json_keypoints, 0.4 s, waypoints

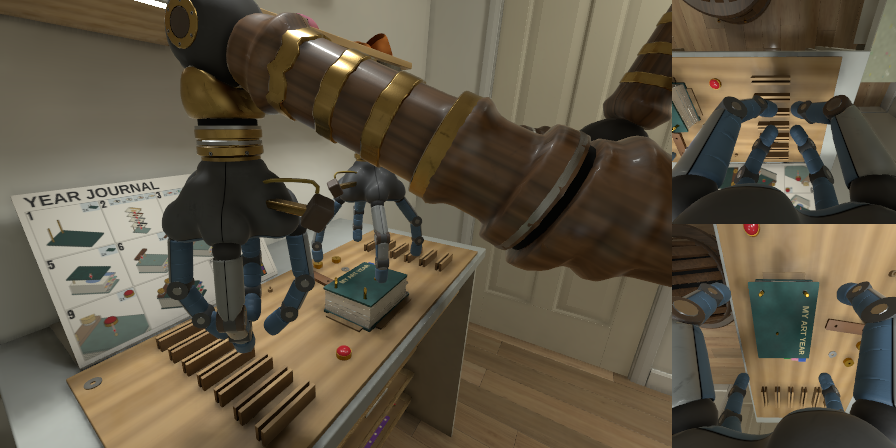R 553 12 931, 0 1 -100, 72 -70 -1, 179, tips 0 -100 179, 99 0 179, 0 99 179, -100 0 179. L 511 330 961, 0 0 -100, -71 71 0, 34, tips 0 27 179, 26 0 179, 0 -26 179, -26 0 179. Base. Camera 249 504 1168, 59 -75 -30, -79 -61 -1
{"right": {"points": [553.2, 11.0, 1050.8, 481.6, 81.4, 931.4, 624.1, -57.8, 930.1], "thumb": [0.0, -99.7, 179.1], "index": [99.4, -0.2, 179.2], "middle": [0.5, 99.1, 178.6], "ring": [-99.5, 0.0, 178.8]}, "left": {"points": [510.6, 329.8, 1081.0, 492.0, 349.1, 961.1, 529.8, 311.2, 961.0], "thumb": [0.0, 26.7, 178.7], "index": [26.2, 0.3, 178.7], "middle": [-0.4, -26.5, 178.9], "ring": [-26.3, 0.2, 178.8]}, "base": [0.0, 0.0, 0.000]}

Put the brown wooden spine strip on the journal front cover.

{"right": {"points": [581.3, 7.3, 1051.8, 508.1, 51.4, 932.4, 653.0, -35.8, 931.2], "thumb": [0.0, -87.3, 179.1], "index": [84.0, -0.2, 179.2], "middle": [-0.2, 80.5, 178.6], "ring": [-82.4, 0.0, 178.8]}, "left": {"points": [510.7, 329.9, 1080.6, 491.9, 349.2, 960.6, 529.8, 311.3, 960.5], "thumb": [0.0, 26.5, 178.9], "index": [25.9, 0.1, 179.0], "middle": [-0.6, -26.3, 178.7], "ring": [-26.9, 0.1, 179.3]}, "base": [0.1, 0.1, 0.000]}
